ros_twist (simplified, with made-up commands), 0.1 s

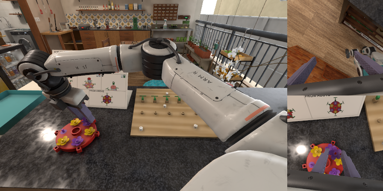R 569 -114 77, 14 -26 -96, -86 -50 1, 41. L 352 408 278, 0 0 -100, 0 -100 0, 128. Base. Head -40 34. Camera 137 -57 437, 63 -53 -56, -65 -76 0

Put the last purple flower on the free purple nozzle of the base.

right_twist: {linear: {x: 0.100, y: 0.238, z: 0.000}, angular: {x: -0.02, y: -0.03, z: 0.11}}
right_gripper: {position: 0.037}
left_twist: {linear: {x: 0.000, y: 0.000, z: 0.000}, angular: {x: 0.00, y: 0.00, z: 0.00}}
left_gripper: {position: 0.128}
cmd_vel: {linear: {x: 0.000, y: 0.000}, angular: {z: 0.00}}
head: {pan: 0.00, tilt: 0.00}
